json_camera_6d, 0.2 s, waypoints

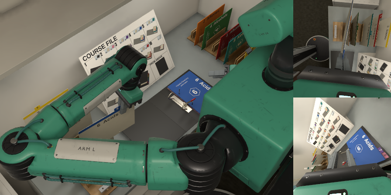R 275 -94 1409, -79 1 62, 61 15 78, 28. L -79 37 1107, -17 66 73, -60 -66 46, 0. Base. Camera 2086, 0 -61 -79
{"right": {"position": [0.275, -0.094, 1.409], "rotation": [0.088, -0.989, 0.122, 0.609, 0.151, 0.779], "gripper": 0.028}, "left": {"position": [-0.079, 0.037, 1.107], "rotation": [-0.783, 0.363, -0.505, -0.599, -0.657, 0.458], "gripper": 0.000}, "base": [0.000, 0.000, 0.000]}

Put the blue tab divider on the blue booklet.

{"right": {"position": [0.274, -0.082, 1.397], "rotation": [0.016, -0.996, -0.087, 0.560, -0.063, 0.826], "gripper": 0.028}, "left": {"position": [-0.032, 0.005, 1.137], "rotation": [-0.867, 0.259, -0.426, -0.469, -0.712, 0.522], "gripper": 0.000}, "base": [0.000, 0.000, 0.000]}
